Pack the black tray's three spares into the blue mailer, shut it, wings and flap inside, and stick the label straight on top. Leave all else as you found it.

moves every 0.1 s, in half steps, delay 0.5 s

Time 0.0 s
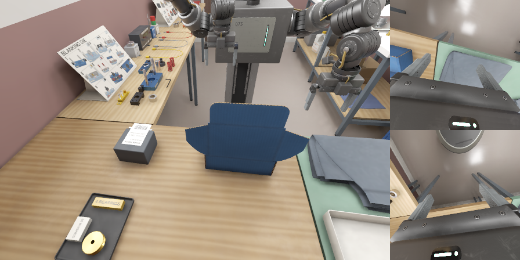C545 R522599452500600500599500485110e463516469 L608613380500600500599500486110e646531428

hold
R487496489491506505500
R467488471477518511500e504476524
R447480454462530515500e511454545
R431472440449538518500e516446554
R429470439447538517500e523448553
R440472449454532513500e523462540
R463482466470520508500e515480520
R483492485485508504500
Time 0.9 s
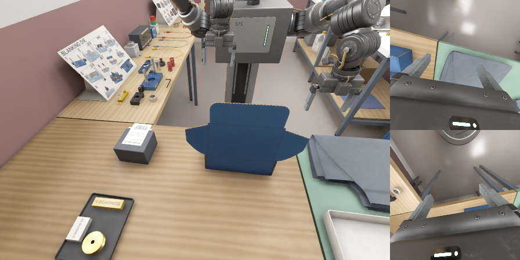C545 R519599449497600493598502480110e463514471 L608613380500600500599500486110e646531428

hold
hold
hold
hold
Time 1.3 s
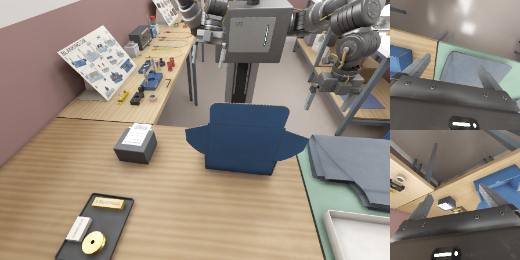C545 R505593437479590462589501454110e467505481 L608613380500600500599500486110e646531428

R500498500 L500498500
R500488500e500488500 L500488500e500488500
R500472500e500472500 L500472500e500472500
R500456500e499458502 L499456502e500458500
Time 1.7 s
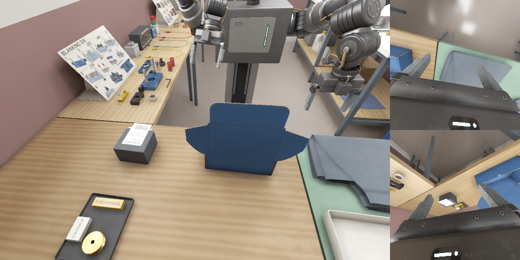C545 R504592436478588459588500452110e467504482 L608613380500600500599500486110e646531428

R499448502e498454504 L501448503e499452502
R499446502e499452506 L500446500e499450502
R500452500e501454503 L500452500e499454502
R500464500e503458495 L500464500e501460498
R500480500e503472490 L500480500e502474496
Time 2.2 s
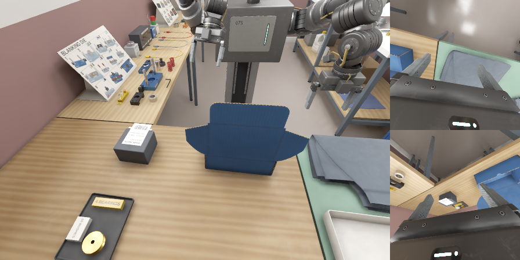C545 R504589436478588459588500453110e467501482 L608610380500600500599500486110e646528428

hold
hold
R500500500 L500500500
hold
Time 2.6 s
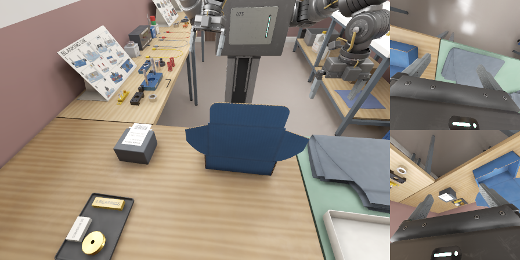C545 R504580436478588459588500453110e467491483 L608600380500600500599500486110e646519428

hold
R494502499502512492500 L508498520500520500500
R487508496503528484500 L516500541500542500500
R480512495505542476500 L524498565500566500500
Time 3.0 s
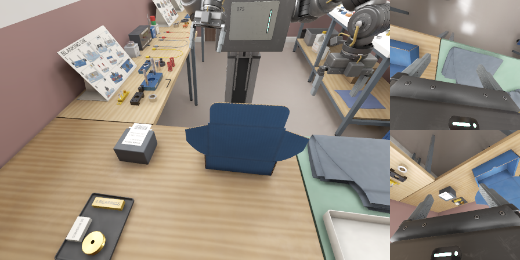C545 R504577436478588459588500452110e467488482 L608597380500600500599500486110e646515428

R476514495508552470500 L530498581500582500500
R471514495509558469500 L533498592500592500500e568472544
R472514493509560471500 L534498594500596500500e564472547
R472514493510560474500 L535498597502596501500e562478546
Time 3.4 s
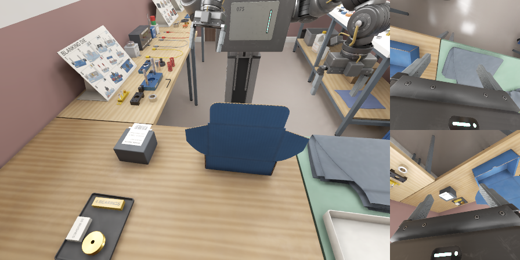C545 R504577436478589460587498450110e466488482 L608597381500600500598500481110e648515428

R472514493511560477500 L536500595503596499500e561484543
R474514494515562478500 L536500595503596499500e557488543
R472514493516562481500 L534500594500596500500e556490545
R472514493515562483500 L535498593500594500500e555494547
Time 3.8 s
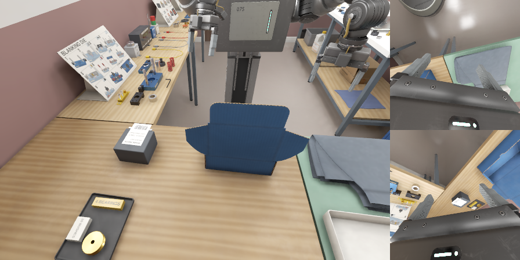C545 R499579435484594471563487423110e458494481 L614597396500600499574499433110e661511435

R474514494516560485500 L532498589503590499500e551498542
R478510496514550489500 L527500573503574499500e539500534
R484508497510536494500 L519500552503552499500
R490504497506520496500 L511500528501528498500
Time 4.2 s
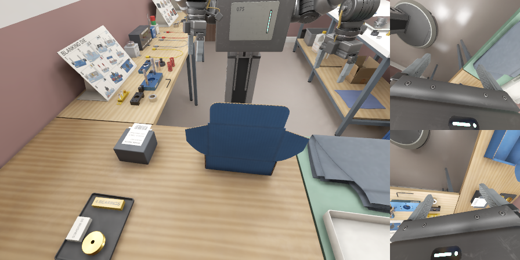C545 R493582434491598484522487403110e451500480 L621597416500600499516499401110e673507444

L503500508500510500500
R500500500 L500500500
hold
hold
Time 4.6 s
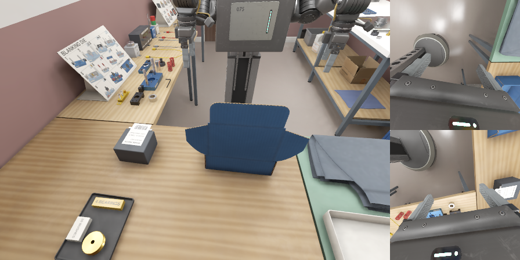C545 R488585433498600498480497402110e447505479 L628597433500600499456499410110e684506453

hold
hold
B502500495
B505500486
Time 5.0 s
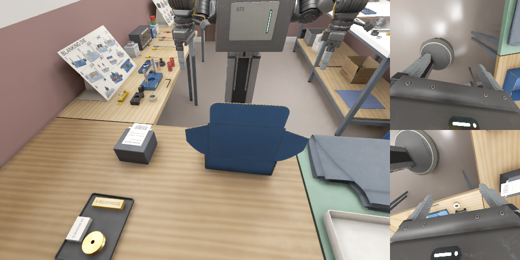C545 R487586432500600501471501404110e446506478 L629597436500600499445499417110e686506454

B508500475
R496502498 L496500498 B511500466
B514499457
B517499448
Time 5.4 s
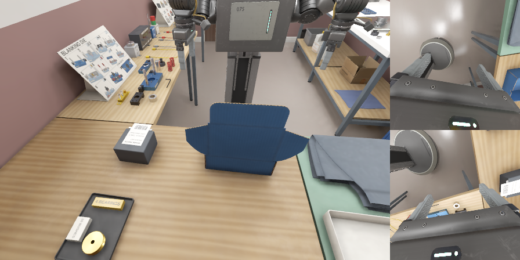C545 R487586432500600500472500404110e446506478 L629597436500600499445499417110e686506454

R497500501 L496500498 B519499441
R497500501 B522499436
B523498431
B525498425
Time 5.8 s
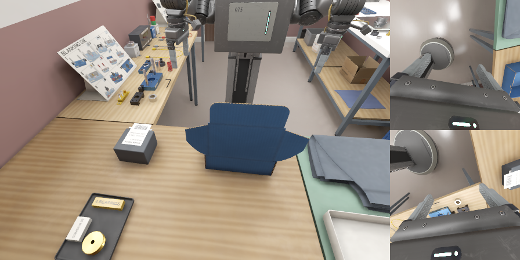C545 R478585436500600500464500407110e442506483 L620597428500600499438499421110e679506444

B525498424
B526498422
R501500503499502502500 B527498421
B527498421
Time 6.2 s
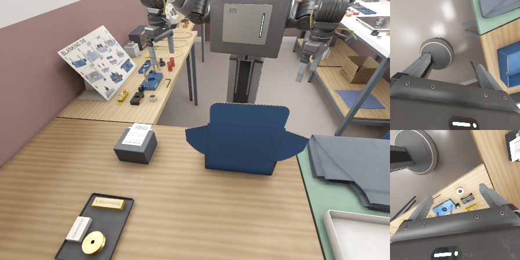C545 R459585446500600500447500415110e433506499 L597597412500600500425499434110e659506418

R497500501500500500500 B525498425
B524498428
B522498432
B520498438
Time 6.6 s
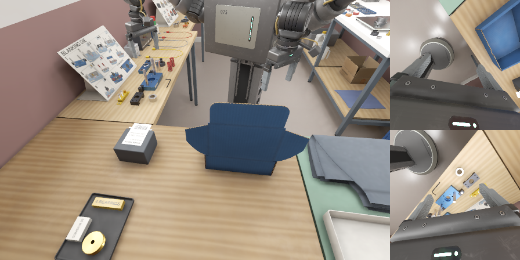C545 R437585465500600500428500430110e425506522 L563597398500600500411499454110e626506389

B519499445
R503500499 B516499453
R502500496 L503500499 B513499460
B510499468
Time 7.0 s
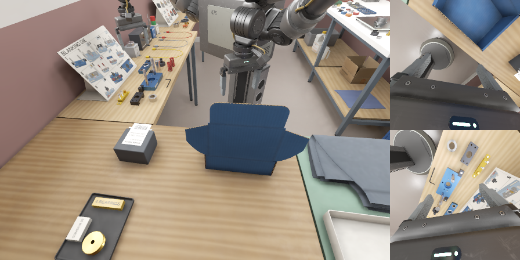C545 R421586486500600500414500449110e423506545 L529597393500600500403500476110e587506369

B507499478
R503498499 B504499488
L504500500 B502499499
L504500497 B502499508
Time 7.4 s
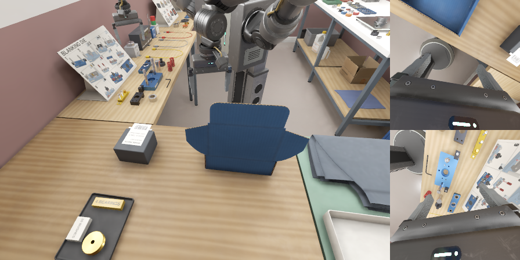C545 R413586503500600500407500463110e425506562 L504597394500600500400500492110e556506361

B505499517
B508500526
R497502496 L498500499 B511500535
B514500543
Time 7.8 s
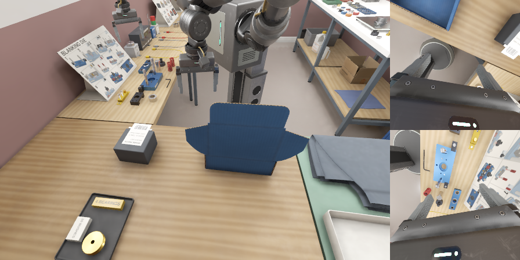C545 R411586509500600500405500469110e426506569 L496597395500600500400500497110e543506359

R500500496500498500500 B517500550
L504500497 B519500558
B521501566
R501500498 B522501572
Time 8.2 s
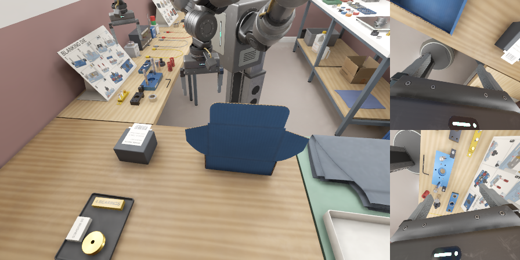C545 R410585503500600500407500464110e422506563 L500597392499600500400499493110e548506358

B524501576
B525502580
R501498498 B526502584
B527502586
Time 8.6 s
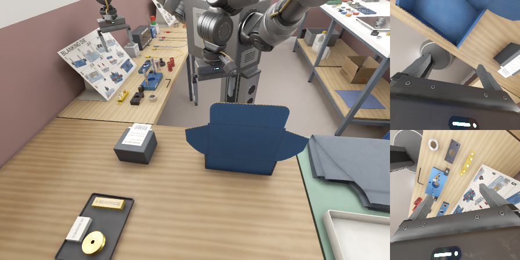C545 R404586476500600500414500449110e408506541 L511597382500600500403499477110e562506356

L503502499 B528502586
R502500501 B528503588
B527503586
B527503582
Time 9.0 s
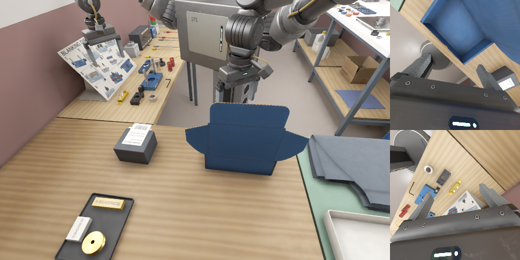C545 R404586439500600500428500431110e394506505 L529597372500600500410500456110e584506358

B526502577
L499498502 B524502573
B522502569
B521502564
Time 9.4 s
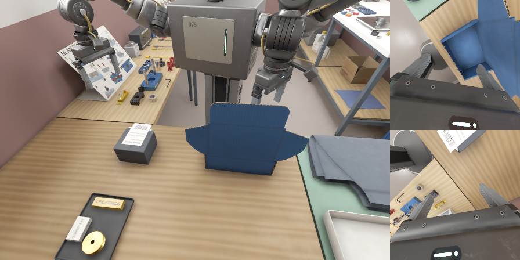C545 R414586399500600500447500415110e387505461 L552597365500600500424500435110e608507366

B519502556
R499500502 B517502549
B514501540
L497498501 B512501532
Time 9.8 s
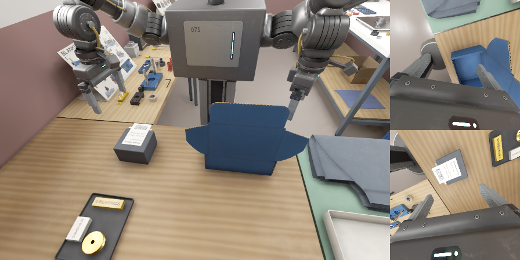C545 R431586366500600500468500405110e391505419 L573597364500600500441500419110e628507378

R496498503 B509501525
L497500501 B505501517
R496500503 L497500501 B502501508
hold
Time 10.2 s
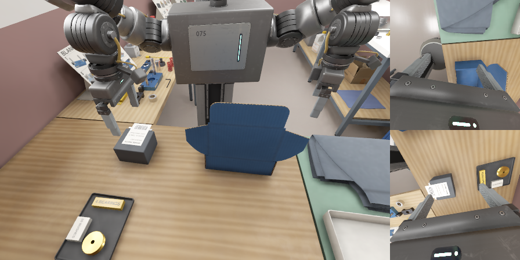C545 R448586345500600500484500401110e401506389 L589597367500600500455499410110e642506391

hold
hold
hold
hold
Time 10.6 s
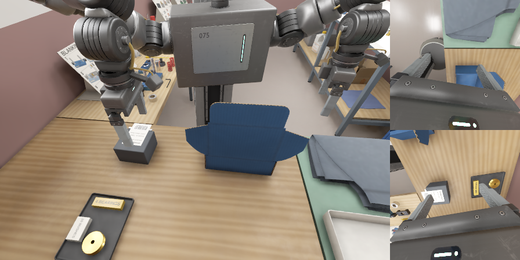C545 R455586338500600500491500400110e407506376 L594597368500600500461500408110e646506397

hold
hold
R485512486e500500500 B500500500
R469526467
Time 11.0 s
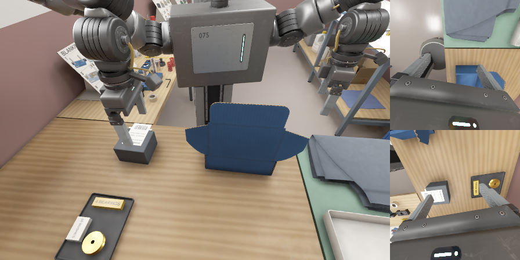C545 R455586338500600500491500400110e407506375 L594597369500600499462499408110e646506397

R451542445
R436554431
R427562422499500502500
R425562421
